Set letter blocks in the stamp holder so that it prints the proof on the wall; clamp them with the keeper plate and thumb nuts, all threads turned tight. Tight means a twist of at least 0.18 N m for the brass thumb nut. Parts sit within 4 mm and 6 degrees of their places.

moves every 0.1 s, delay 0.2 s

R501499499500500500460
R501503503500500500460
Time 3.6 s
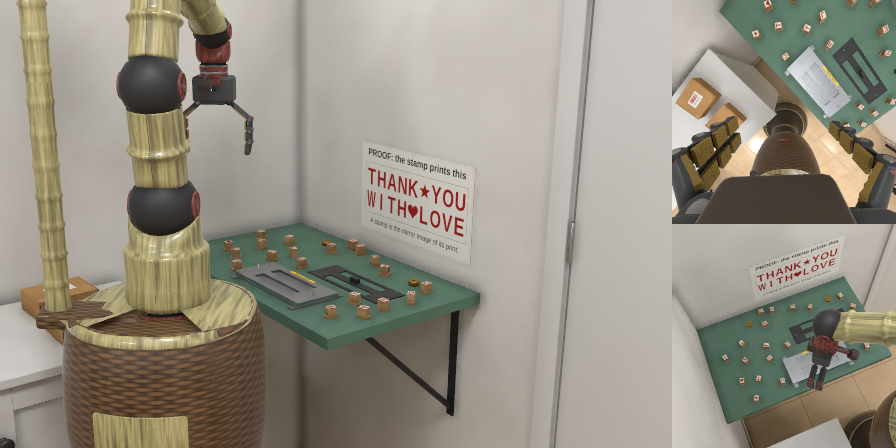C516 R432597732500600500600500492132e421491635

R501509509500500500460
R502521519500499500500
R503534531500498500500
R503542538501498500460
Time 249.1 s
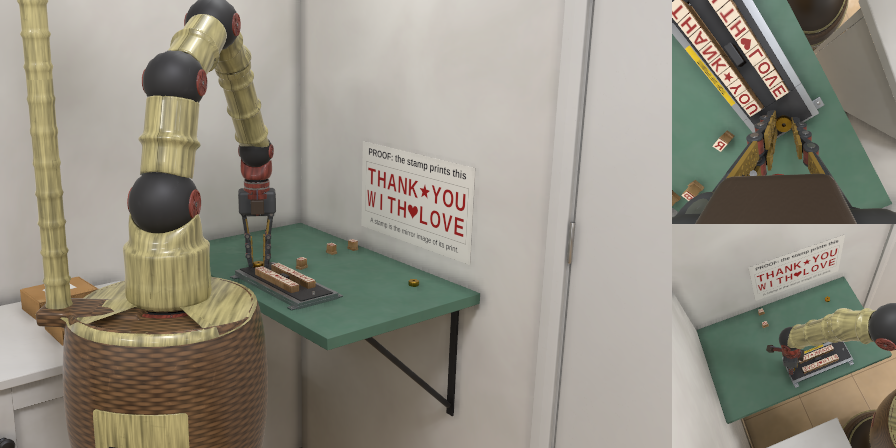C516 R452670762500600500400500490024e436522695

hold
hold
R501498498500503500500
R501498498500506500500
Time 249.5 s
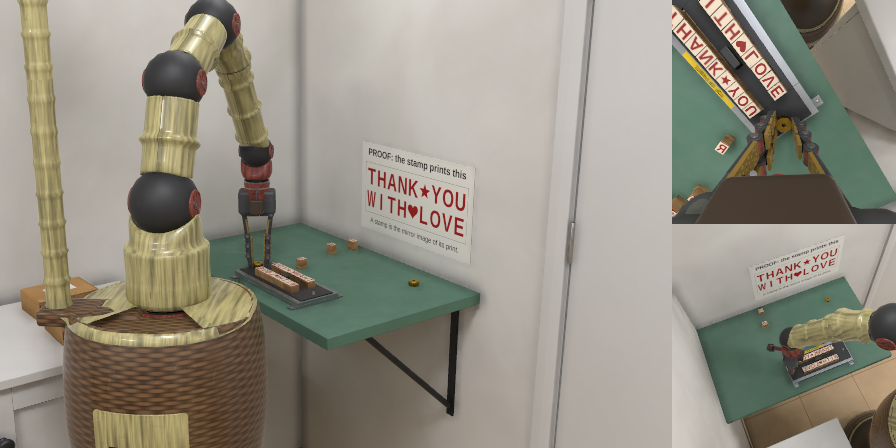C516 R452670762500600500400500496024e436522694

hold
hold
hold
R501498498500501500511
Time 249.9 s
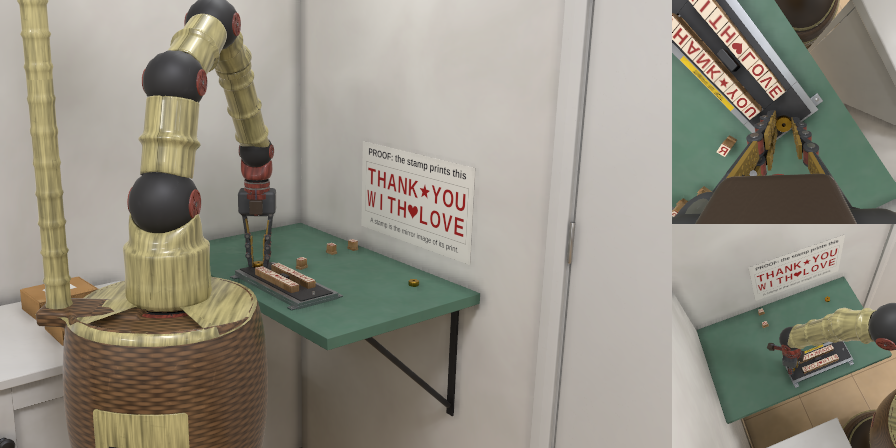C516 R452670762500600500400500500024e436522694

hold
hold
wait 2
R500499500
hold
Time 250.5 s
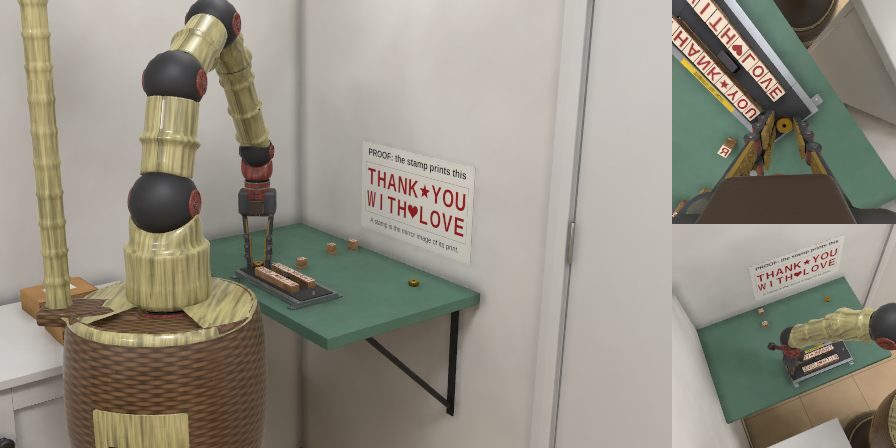C516 R453670762500600500400500501034e436522694

hold
R500498499
hold
hold
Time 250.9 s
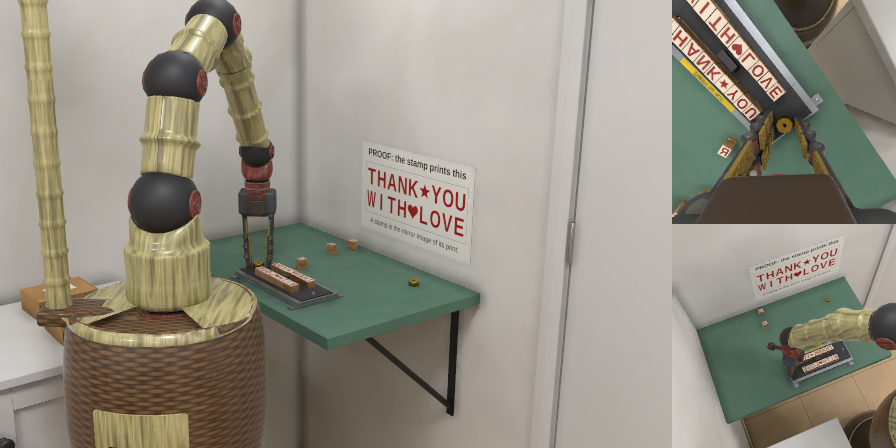C516 R453670762500600500400500501035e436522695

R500489499
R502480499500499500500
R509476498500492500500
R519481495500482500500
R535488492500467500500
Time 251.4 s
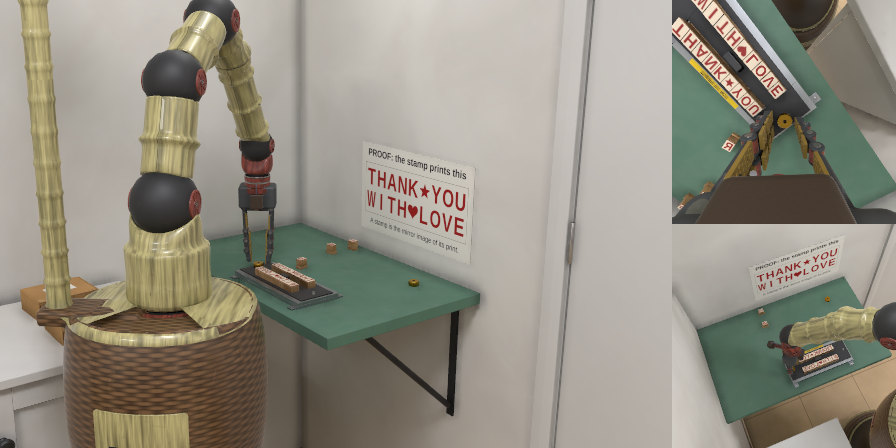C516 R453665762500600500400500500035e436520693

R548494490500455500500
R555497489500449500500
R556498488500448500500
R556498488500448500500
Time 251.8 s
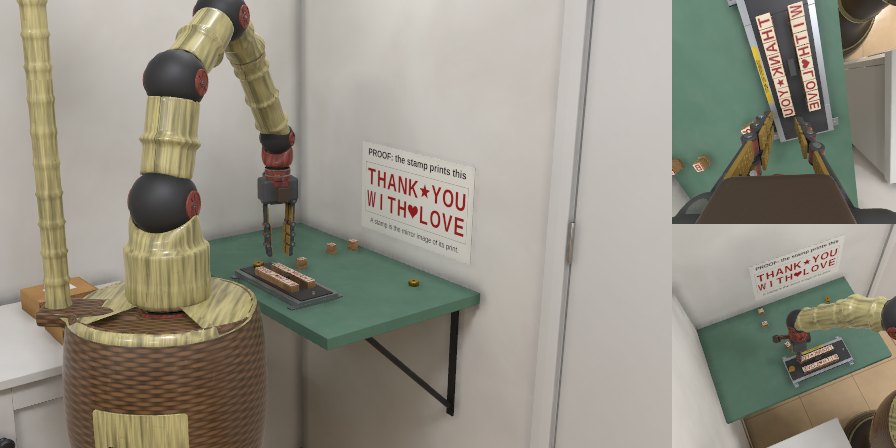C516 R468661759500600501413500452035e441518689

R555499488500448499500
R555498488500447499500
R556498488500446499500
R557499487500445499500
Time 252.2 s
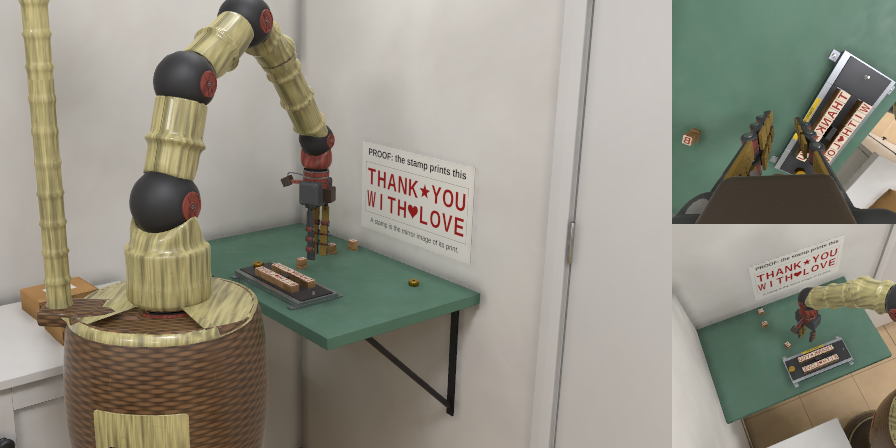C516 R488661755499600500459500409035e453520687

R557499488501445499500
R556498488501445499500
R556498488500445499500
R556499487500445499500
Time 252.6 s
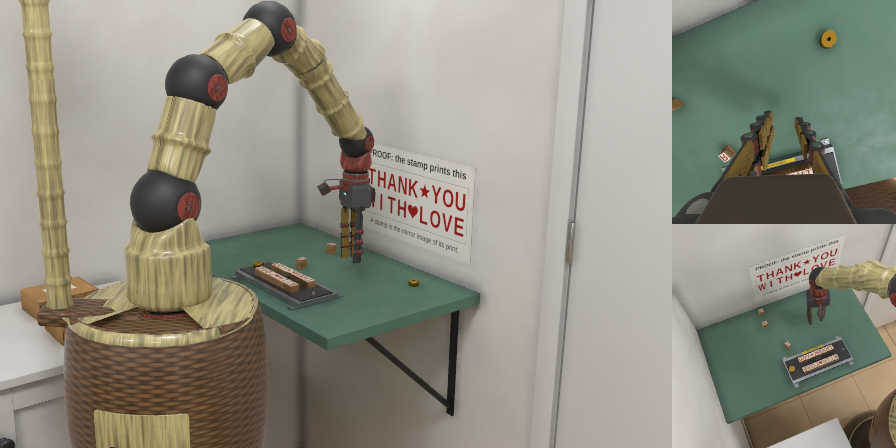C516 R515661749499600501543501410035e465524686

R556498488500445499500
R550499489501451499500
R541499491501460499500
R527501493500473499500
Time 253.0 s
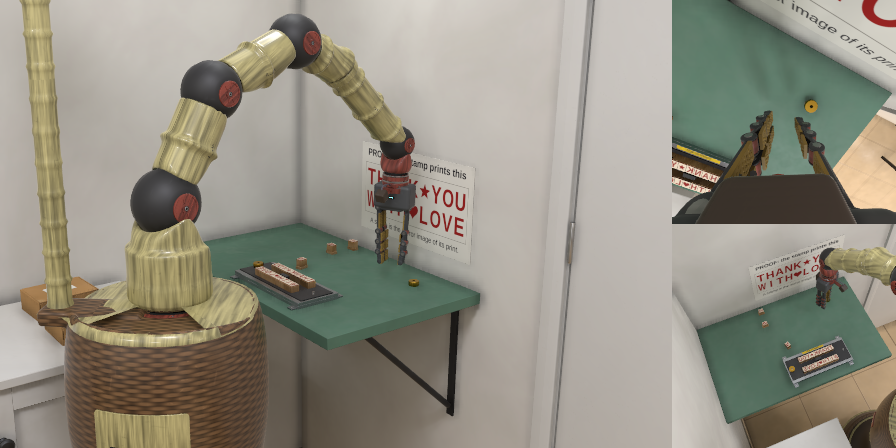C516 R538661744499600500594501466035e477530685

R515503496500484498500
R505505498500492498500
R501504499
R499502499
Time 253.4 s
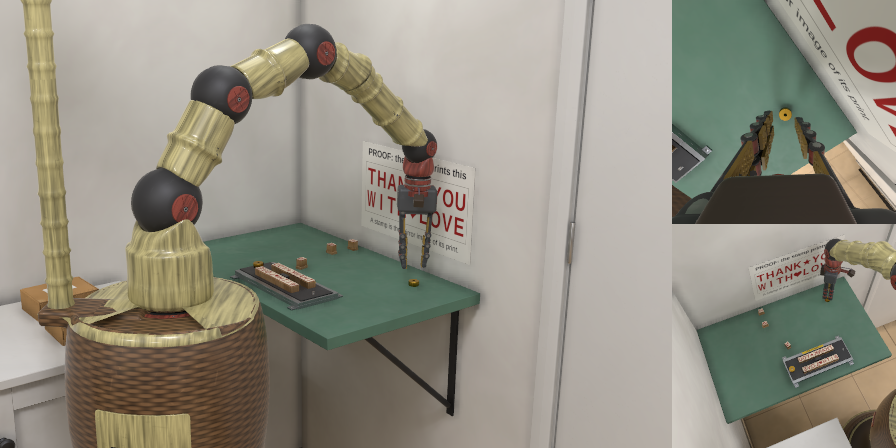C516 R549663742499600500600501500035e484535684

R499501499
hold
hold
hold
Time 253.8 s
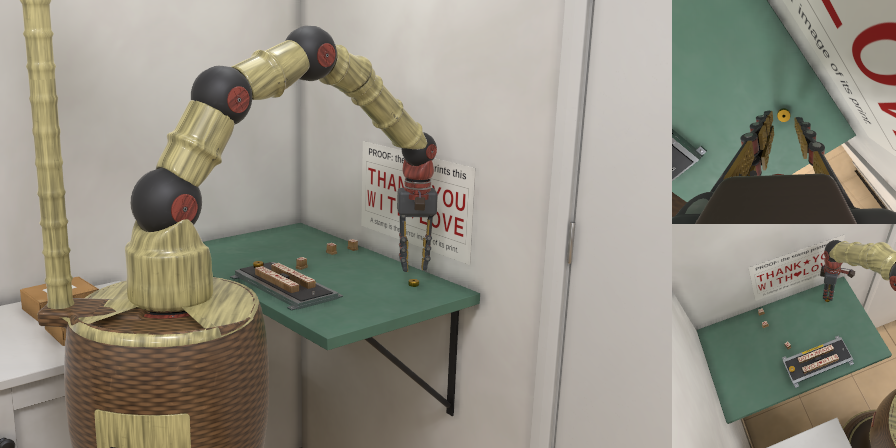C516 R549664742500600500600500501035e484536684

hold
hold
R498498500
hold
R498497499
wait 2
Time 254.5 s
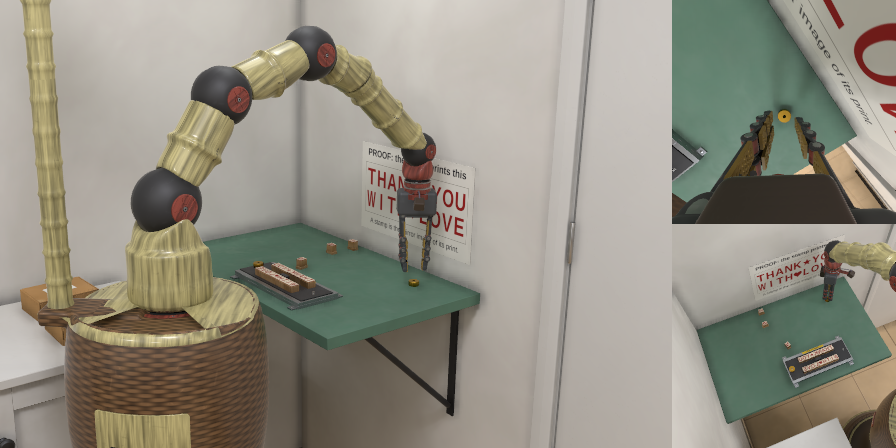C516 R549665742500600500600500501035e484536685

R499507500
R500516500
R499521499
R499517499
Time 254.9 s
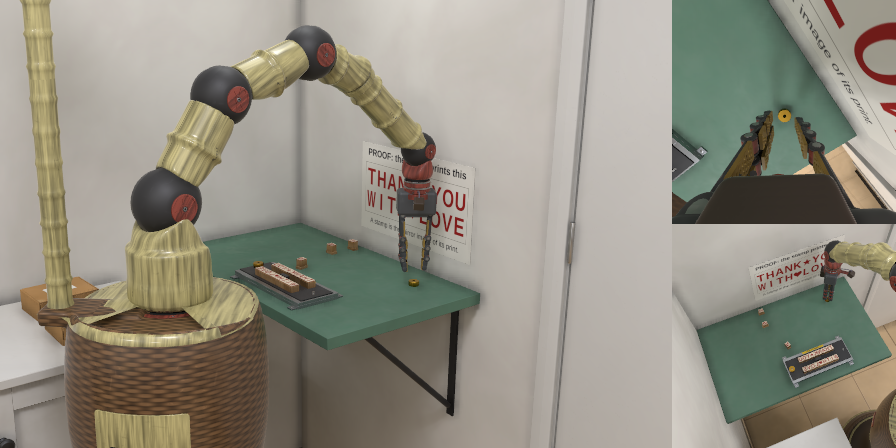C516 R549665742500600500600500501035e484536685

R499512499
R499507499
R499502499
hold
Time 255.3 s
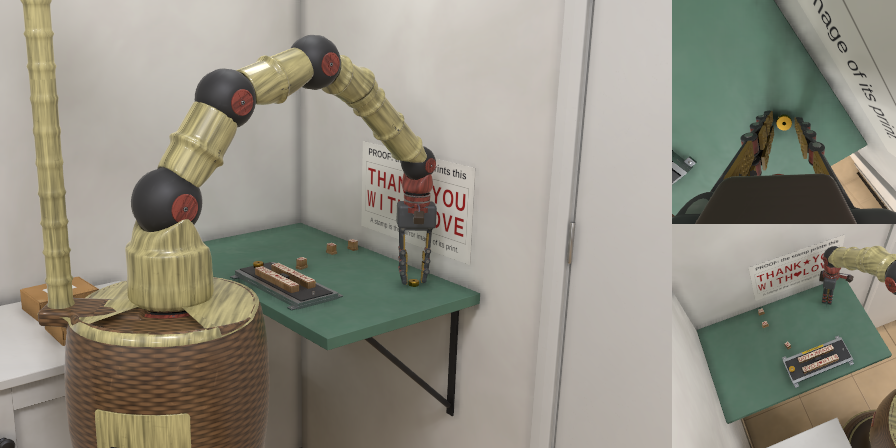C516 R549673742500600499600500501035e487541687

hold
R499498499500500500484
hold
hold
hold
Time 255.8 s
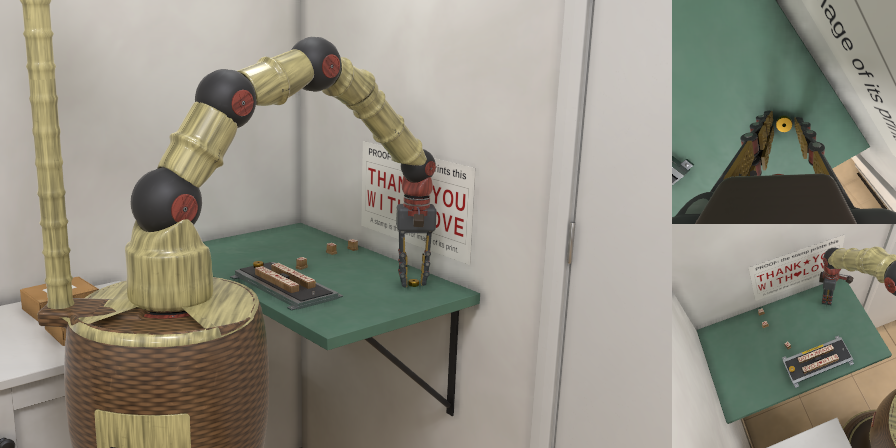C516 R549674742500600500600500501035e487541687

hold
hold
hold
R499498499501500500492
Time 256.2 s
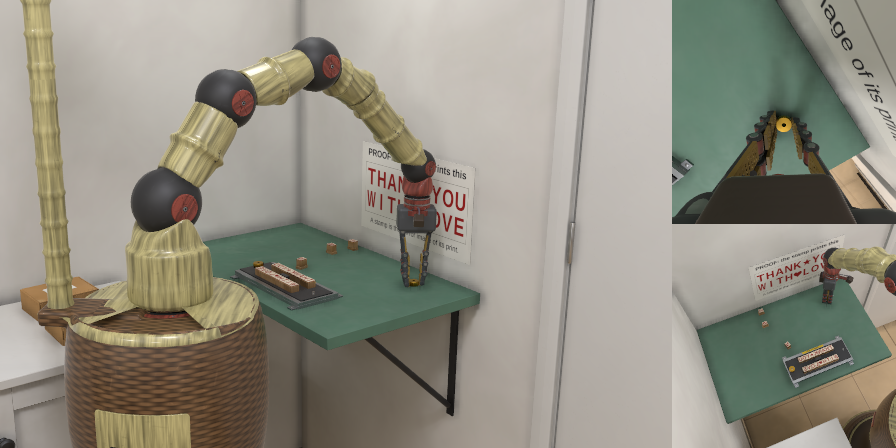C516 R549674742500600499600500501025e487541687

hold
R499498499500500500500
hold
hold
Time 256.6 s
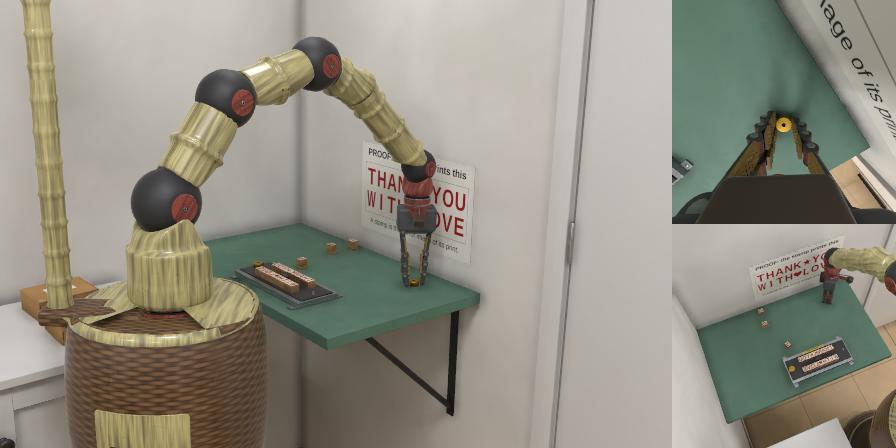C516 R549674742500600500600500501024e487541687

R499484499
R497471498500498500500
R491465495501491500500
R479473490500482500500
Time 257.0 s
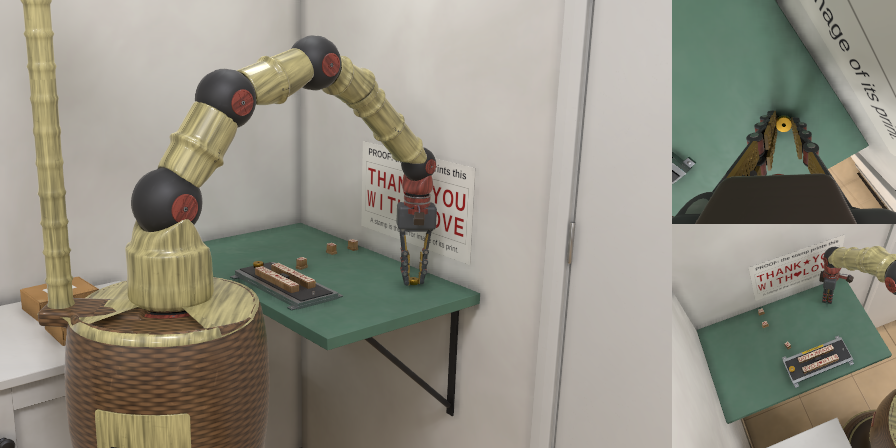C516 R549671742500600500600500501024e487541686

R464482483500466500500
R451490477499452500500
R444495473500446500500
R443496473500445501500
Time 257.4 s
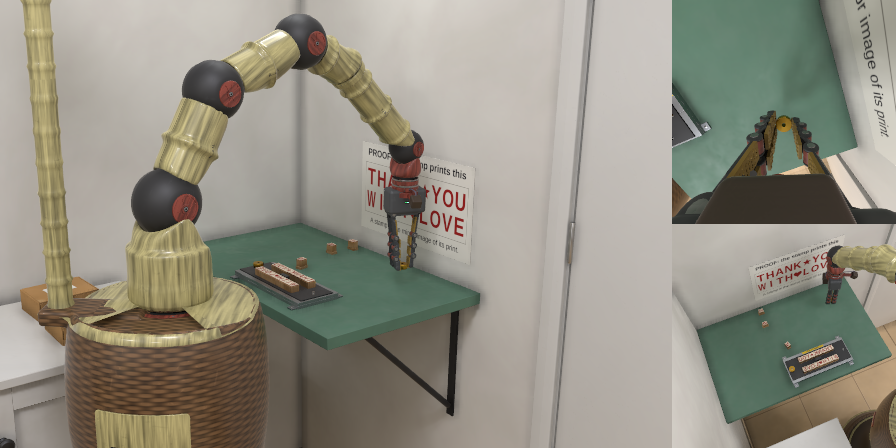C516 R542662738500600500596500527024e479530682

R443497472499444501500
R444498472499444501500
R444498473499444501500
R445498474500445501500
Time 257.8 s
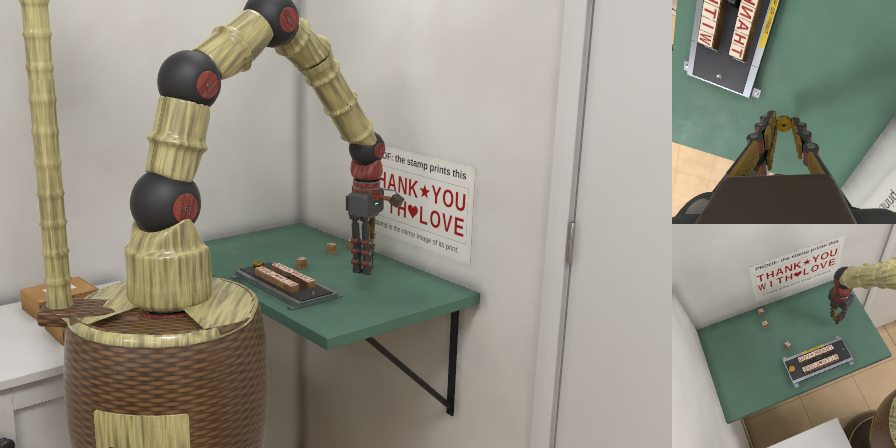C516 R516661727501600500540500592024e466519674

R451498477500452501500
R461498481500462501500
R473499486499473501500
R482501491499482501500
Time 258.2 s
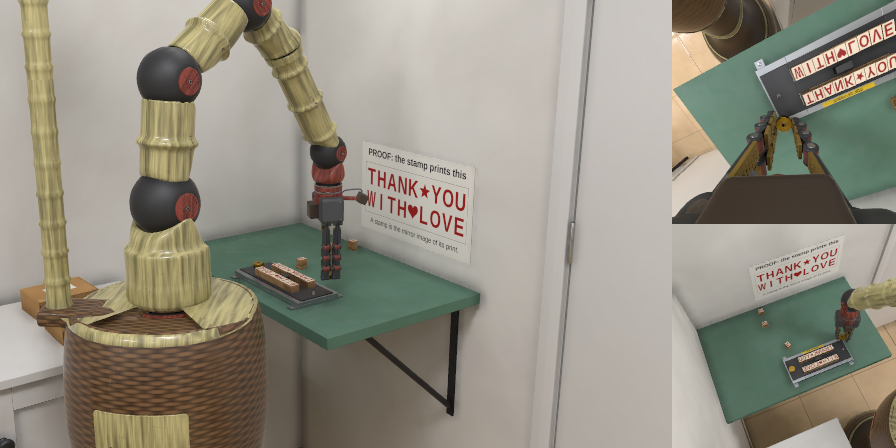C516 R497661718501600501476500597024e454511667

R490505495500490501500
R495509497500495501500
R498510498
R499508499
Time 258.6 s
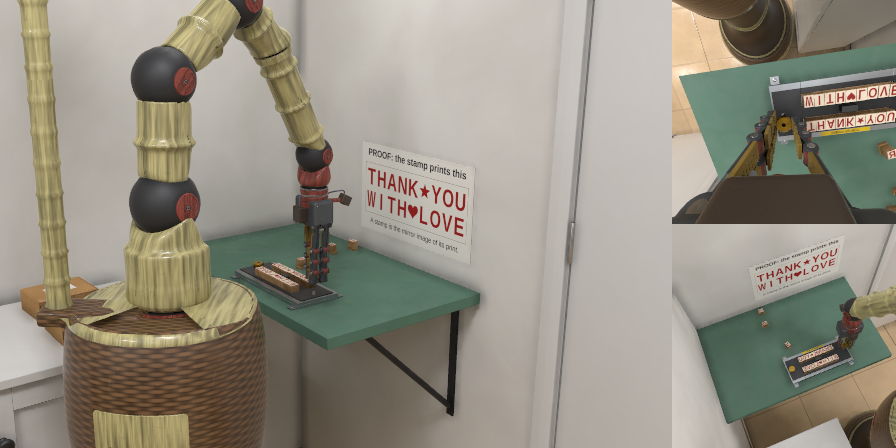C516 R488663714500600500448500585024e450510665

R500504499
R499502499
hold
hold
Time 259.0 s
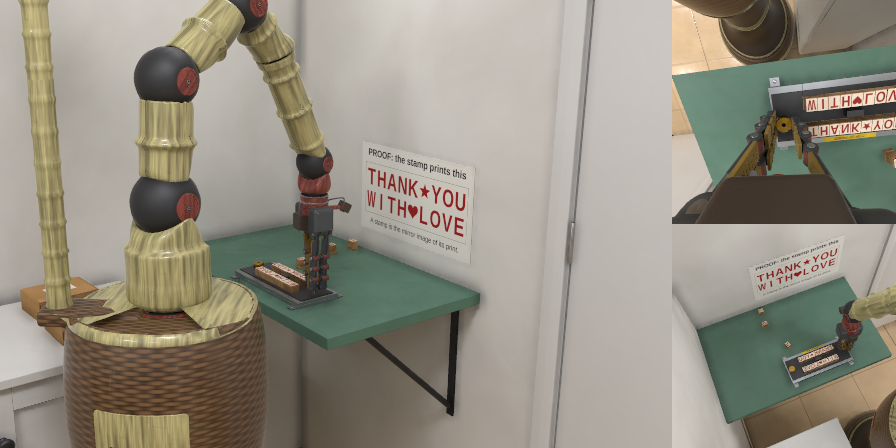C516 R488667714500600500447500585024e452512668

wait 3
R499500499
R499501499
R499502499
R499502499
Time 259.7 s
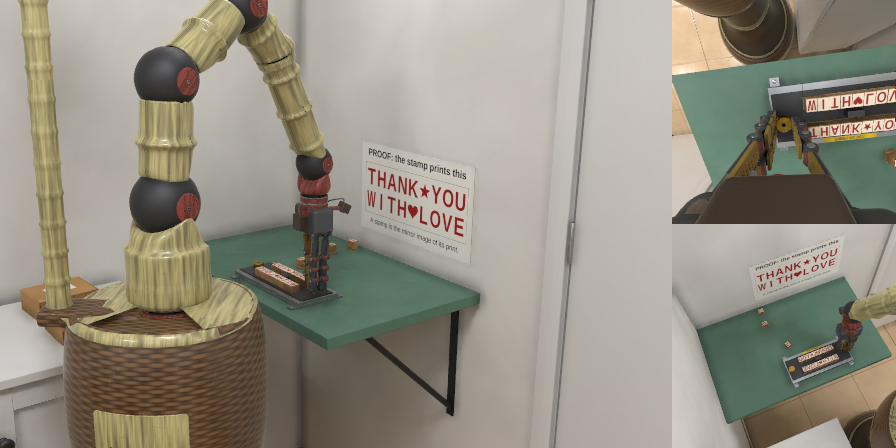C516 R488668714500600500447500585024e452512668

R499503499
R500502499
R499501499
hold
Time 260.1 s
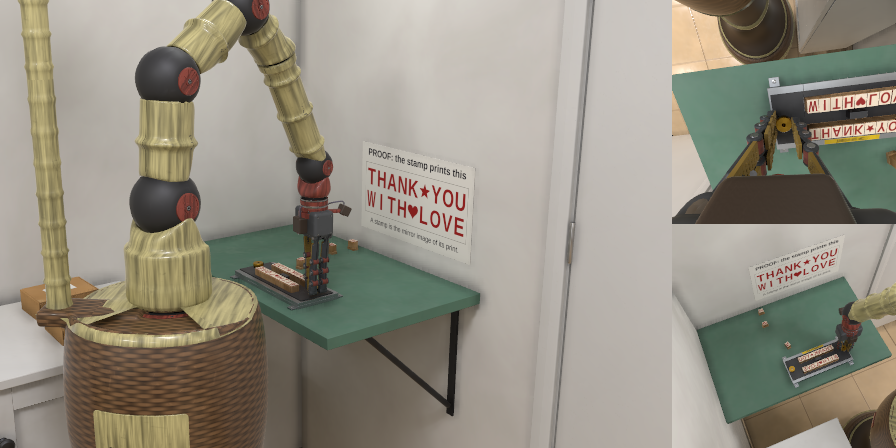C516 R488669714500600500447500585024e453513669

hold
R499499499500520499500
R499499499500540499500
R499499499500555500500
R499499499500560500500
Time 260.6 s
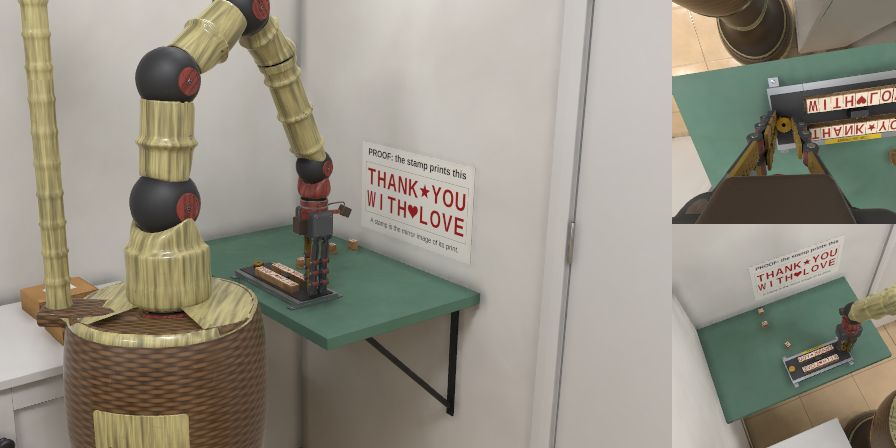C516 R488669714500600500455500589024e453513669

R499499498500562500500
R499499498500563500500
R498499498500563500500
R498500498500563500500
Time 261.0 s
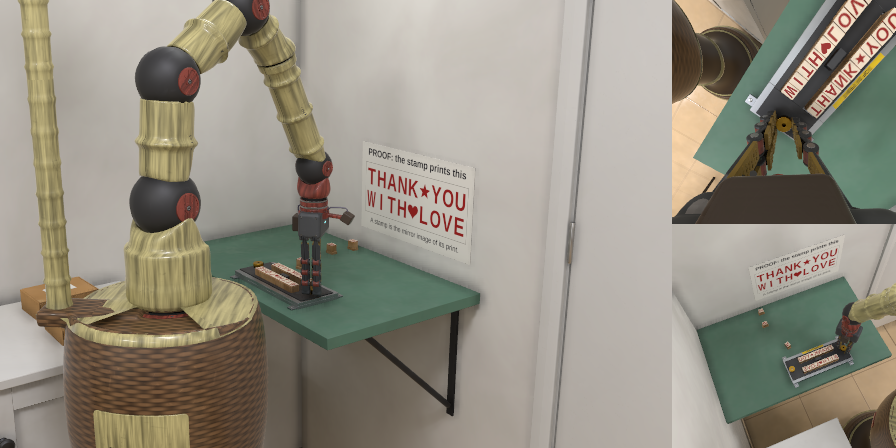C516 R488669714500600500535500594024e453513669

R498499498499563500500e500503501
R498499499499563500500
R498499499500562500500
R498499499500562500500
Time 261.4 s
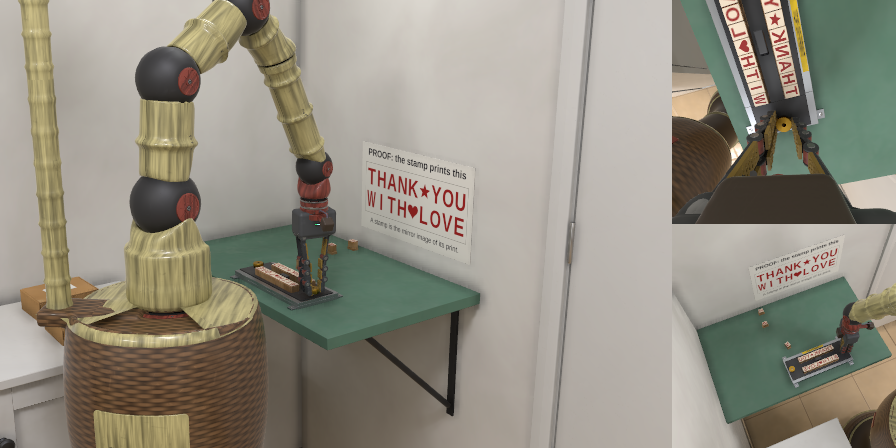C516 R488669714500600500591500542024e453513669

R498499499500563500500
R498499499500563500500
R498500499500563500500
R498500499500563500500
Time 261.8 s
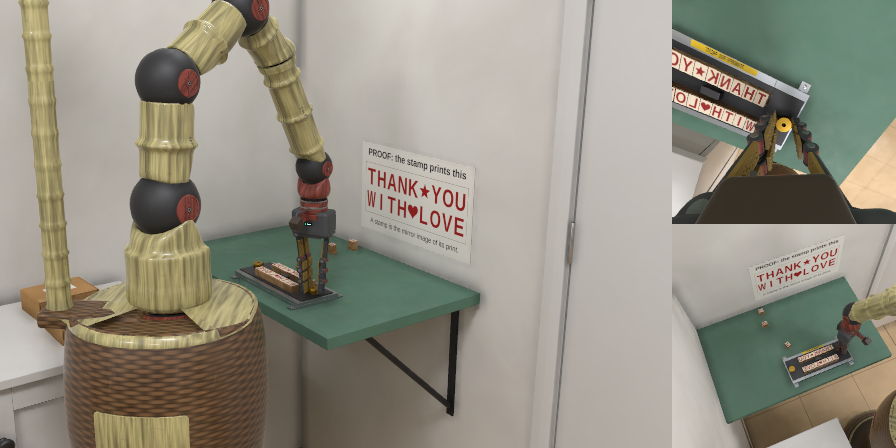C516 R488669714500600500590500456024e452513668

R498499499500563500500
R498499500500563500500
R498499500500563500500
R498499500500563500500
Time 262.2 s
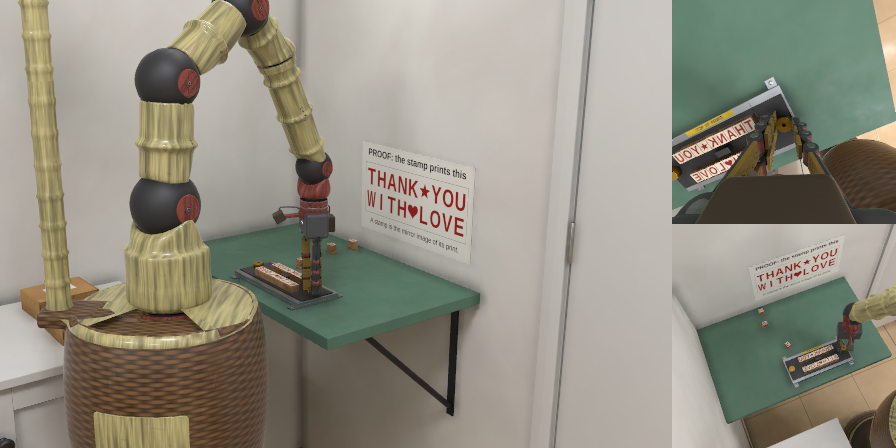C516 R488669714500600500511500401024e452513668

R498500500500563500500
R499500500500563500500
R499499500500563500500
R499499500500562500500
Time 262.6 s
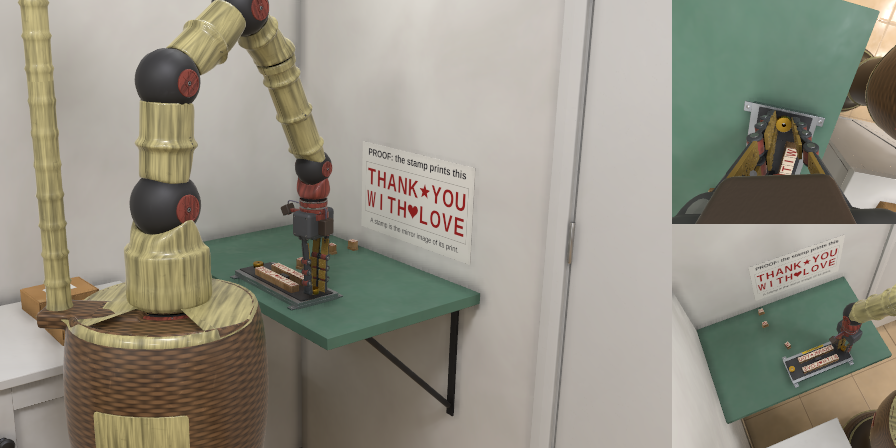C516 R488669714500600500429501429024e452513668

R499499500500558500500
R499500499500550500510
R499500499500531500500
hold
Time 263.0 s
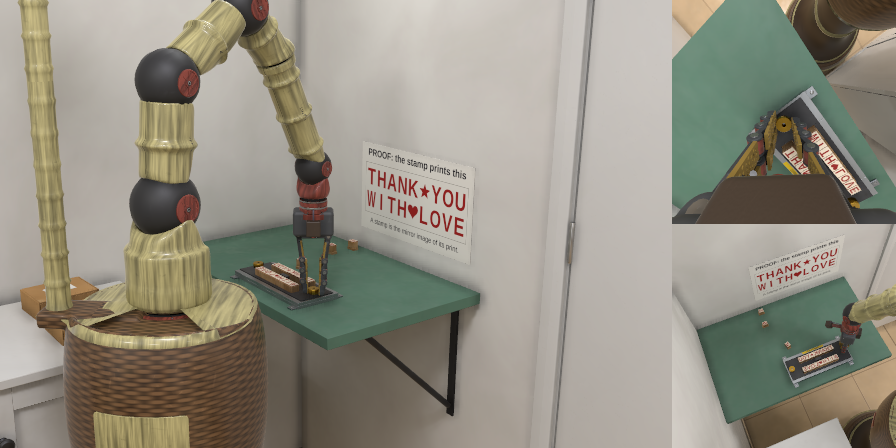C516 R488669714500600500400500508024e452513669

hold
hold
hold
R499497500500500500500
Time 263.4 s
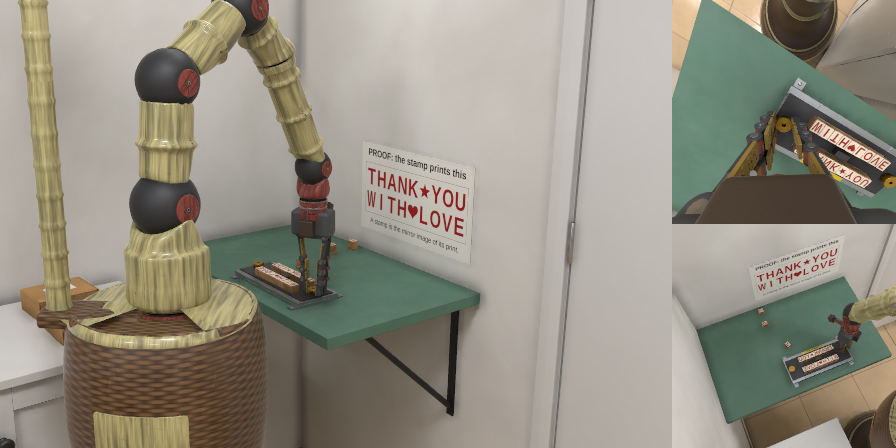C516 R488670714500600500406500535026e453513669

hold
R499498499
hold
hold
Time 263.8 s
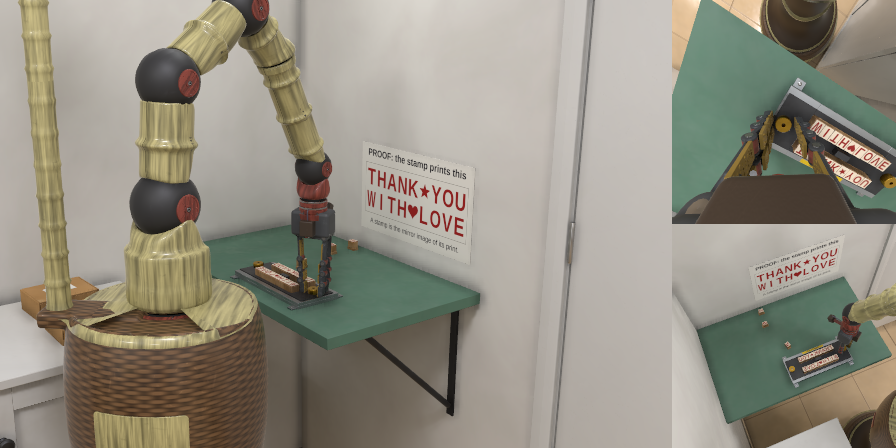C516 R488670714500600500406500535034e453513669

hold
R499498499500481500500
R499498499500462500500
R499498499500450500500
R499498499500445500500
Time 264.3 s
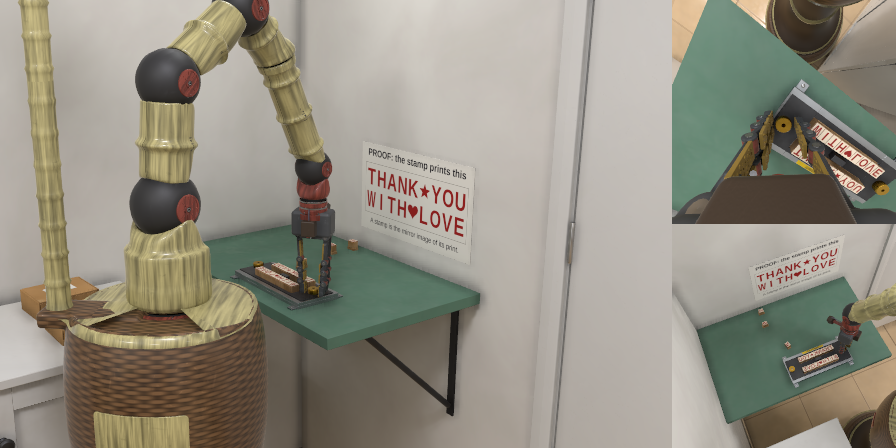C516 R488670714500600500404500527034e453513669

R499497499500442500500
R499497499500441500500
R499498499500442501500
R499499499500442501500
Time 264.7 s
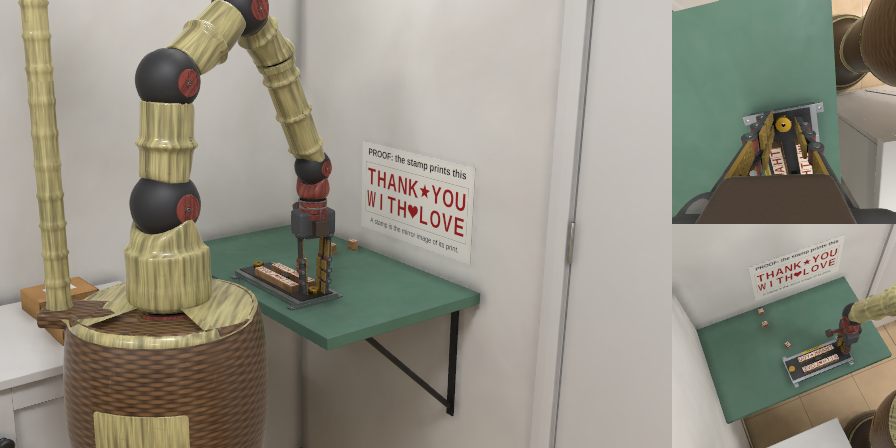C516 R488669714501600500417500444034e452513669

R500498499501442500500
R500498499501442500500
R499498499500442500500
R499499499500442500500
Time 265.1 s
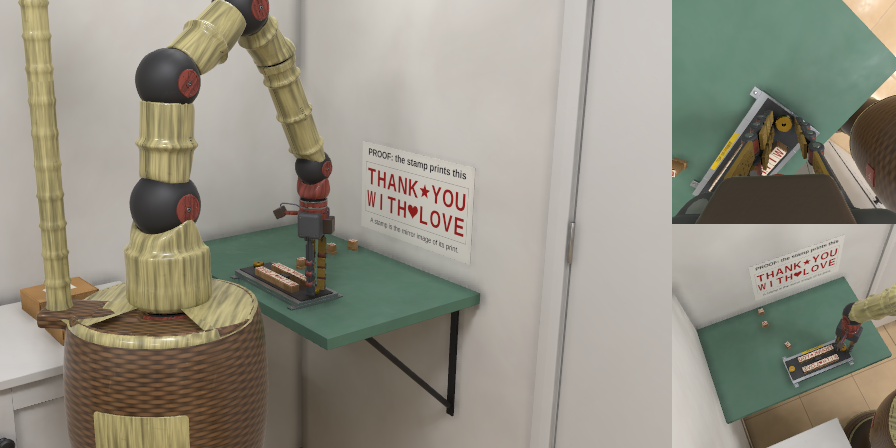C516 R488669714500600500485500401034e452513669

R499498500500441500500
R499498499500442500500
R499498499500442500500
R499499499500442500500
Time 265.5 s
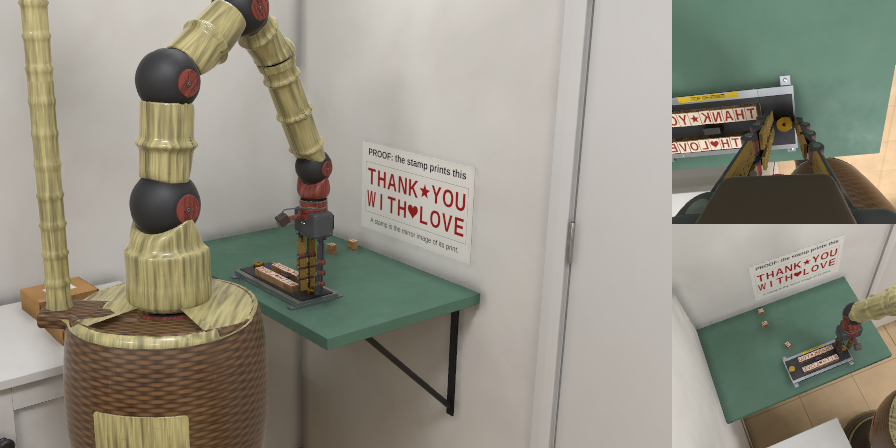C516 R488669714500600500563500422034e452513669

R500499499500441500500
R500499499500441500500
R499498499500442500500
R499498499501442500500
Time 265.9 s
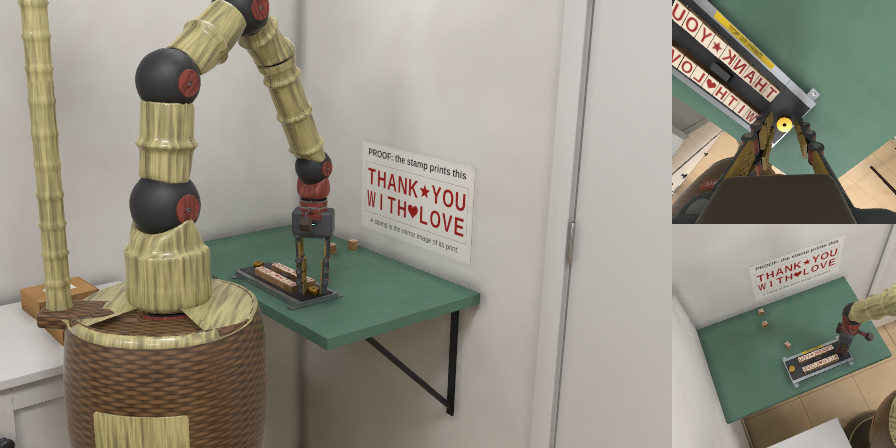C516 R488669714500600500600500494034e453513669

R499498499501442500500
R499498499500442500500
R499498499500442500500
R499499500500442500500
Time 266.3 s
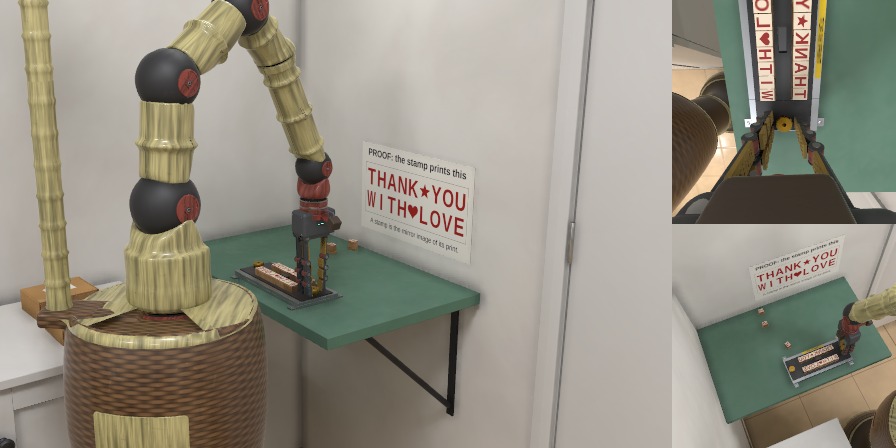C516 R488669714500600500572500569034e453513668

R499499499500442500500
R499498499500442500500
R499498499500446500500
R499498499500453500484
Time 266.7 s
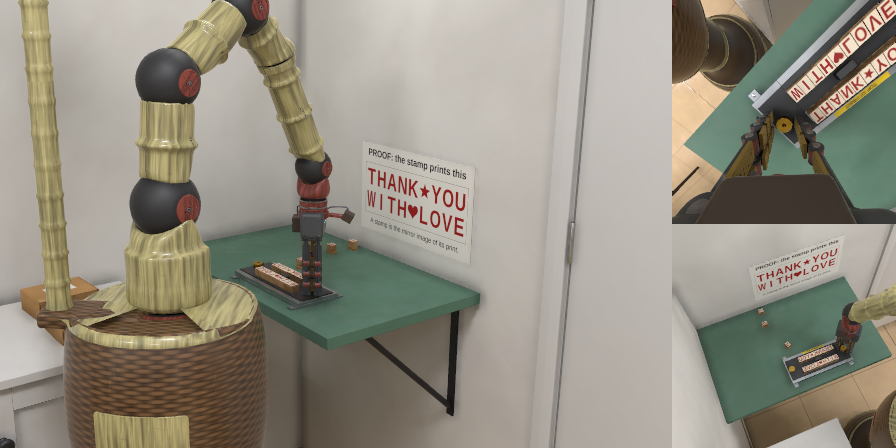C516 R488669714500600499498501600034e453513669

R499499499500471500500
hold
hold
hold
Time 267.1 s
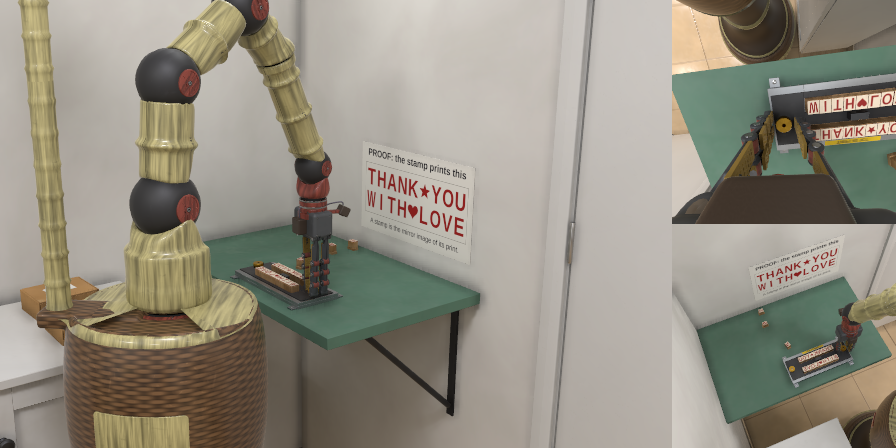C516 R488669714500600499447501585034e452513669

hold
hold
hold
hold
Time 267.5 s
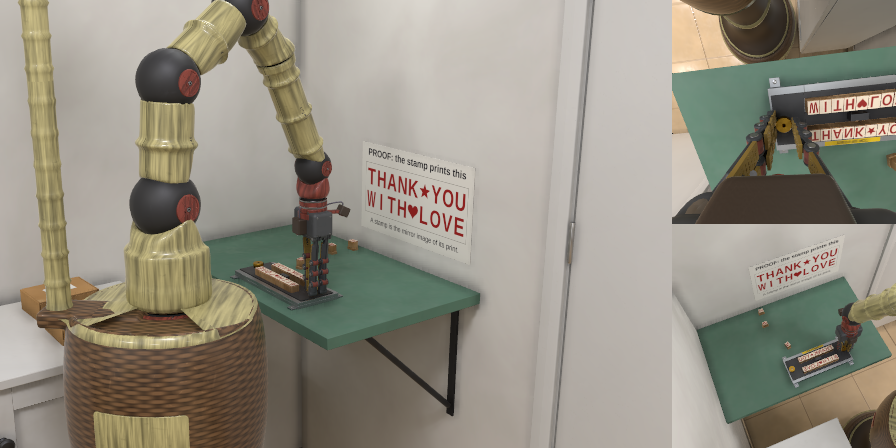C516 R488669714500600499446501584025e452513669

R499498499501500500492
hold
hold
hold
hold
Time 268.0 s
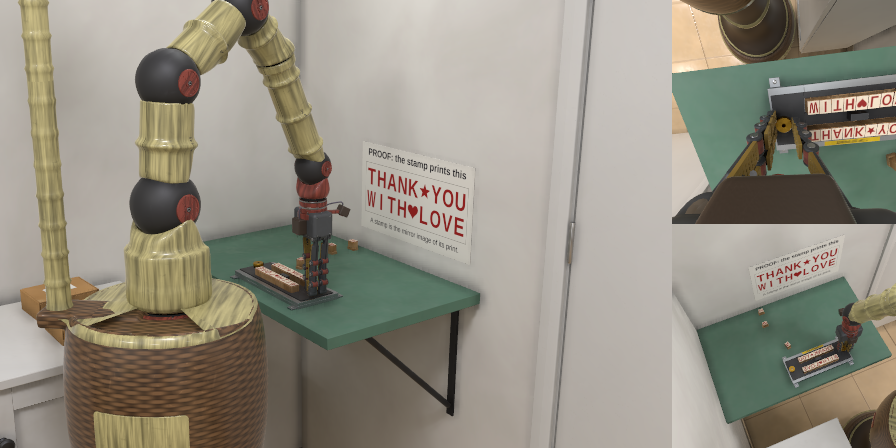C516 R488669714500600500446500584024e452513669

hold
R499498499500519500500
R499498499500540500500
R499498499500555500500
R499498499500560500500
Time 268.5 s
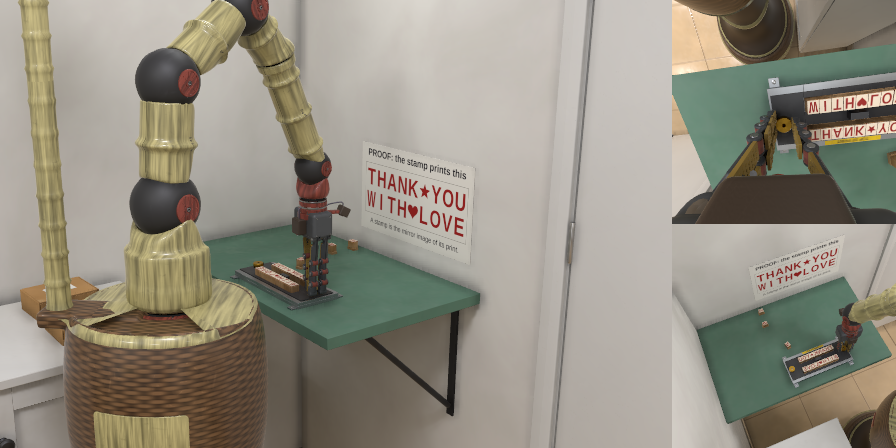C516 R488669714500600500448500585024e452513669

R499498499500562500500
R499498499500563500500
R499498498500563500500
R499498498500563500500
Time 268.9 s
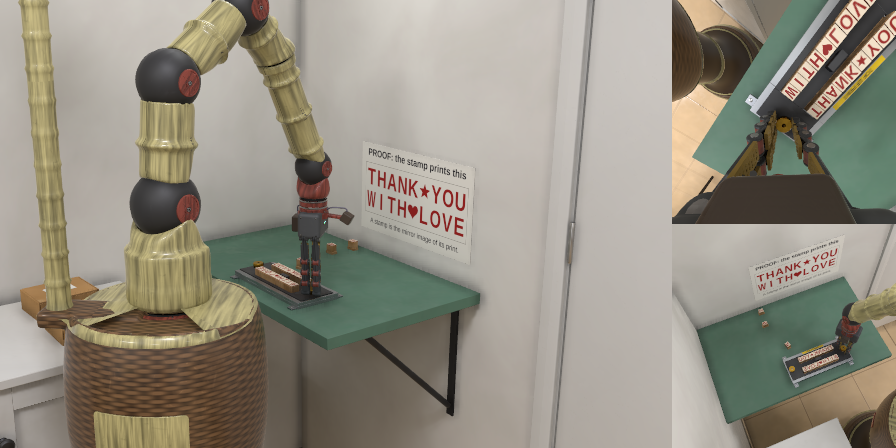C516 R488669714500600500533500594024e453513669

R499498498500563500500
R499498498500563500500
R498498498500562500500
R498498498499562500500
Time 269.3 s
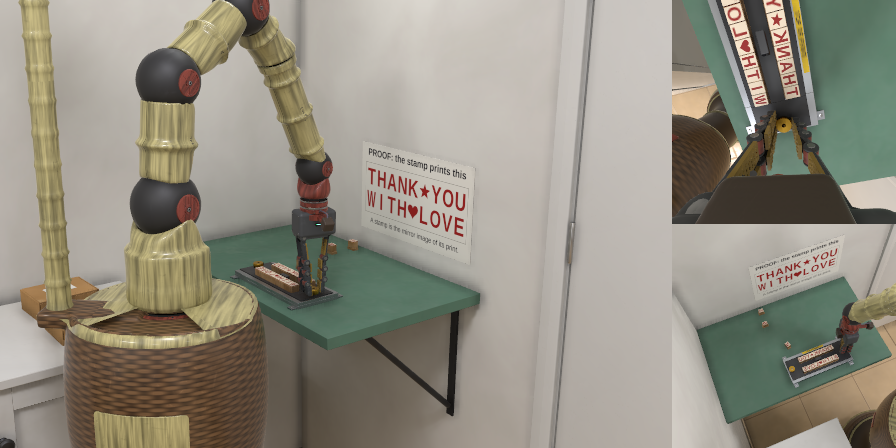C516 R488670714500600500594500533024e453513669

R498498498499563500500
R498498498500563500500
R498498499500563500500
R498498499500563500500
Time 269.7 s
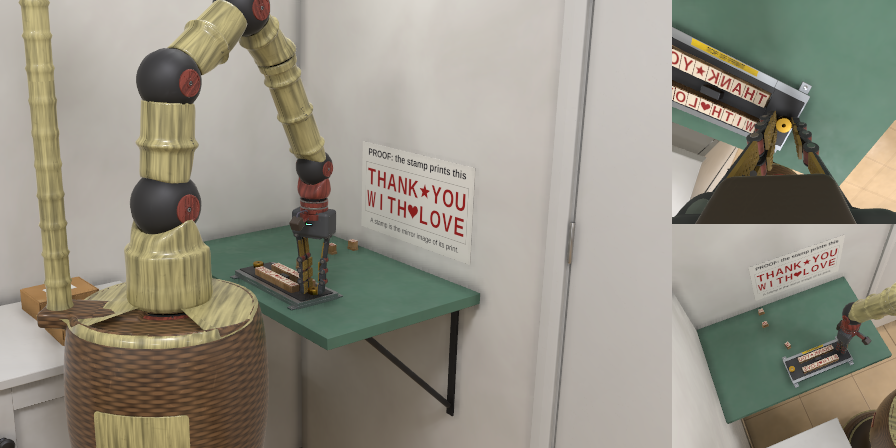C516 R488670714500600500585500448024e453513669

R498498499500563500500
R498498499500563500500
R498498499500563500500
R498498499500563500500
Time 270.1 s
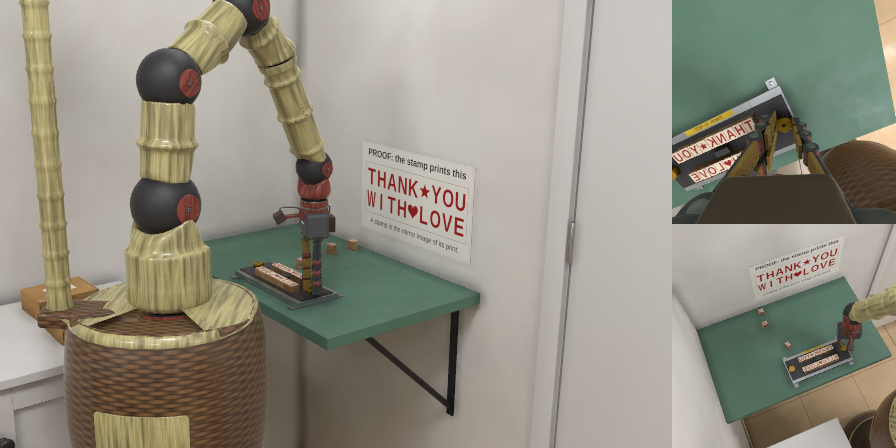C516 R488670714500600500523500403024e453513669

R498498500500563500500
R498498500500563500500
R498498500500562500500
R498498500500562500500
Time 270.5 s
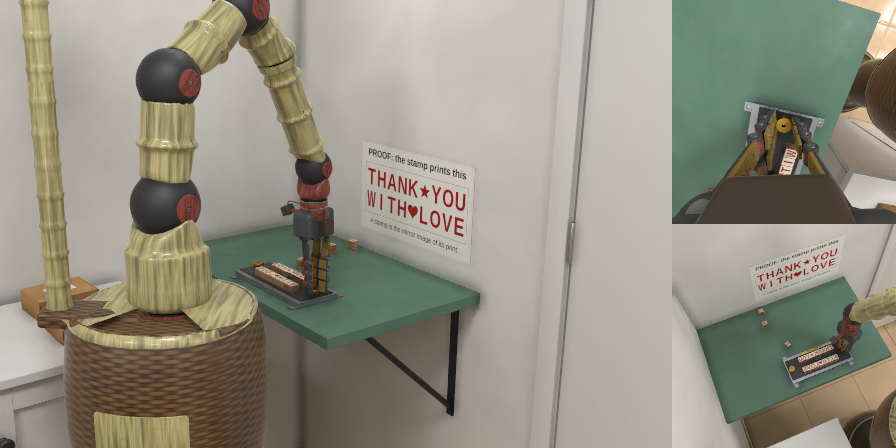C516 R488670714500600500430500428024e453513669

R499498500500558500500
R499498500500550500510
R499498500500531500500
hold
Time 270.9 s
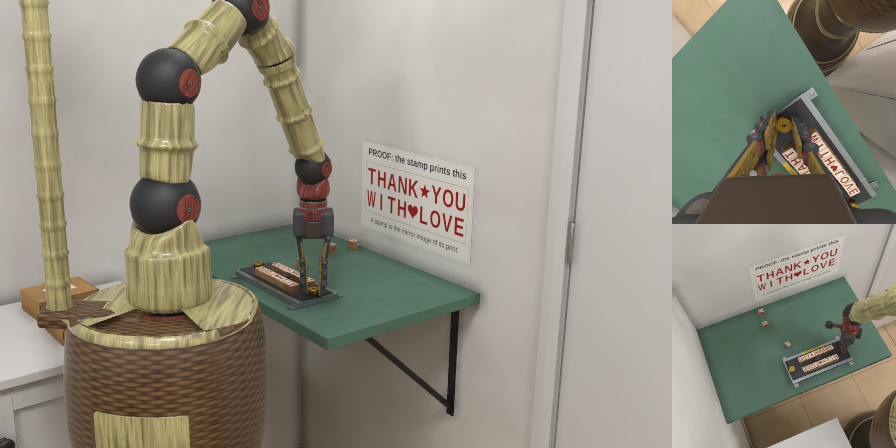C516 R488670714500600500400500506024e453513669

hold
hold
hold
hold
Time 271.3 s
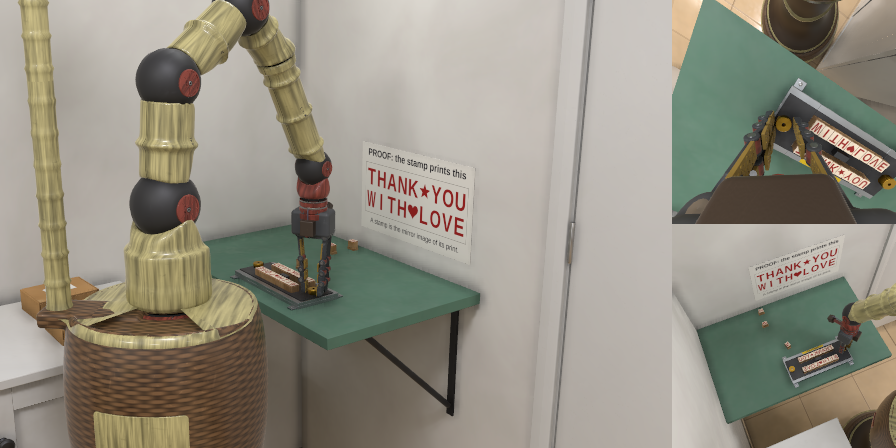C516 R488670714500600500406500533030e453513669

hold
R499498499500481500500
R499498499500460500500
R499499499500445500500
R499499499501440500500
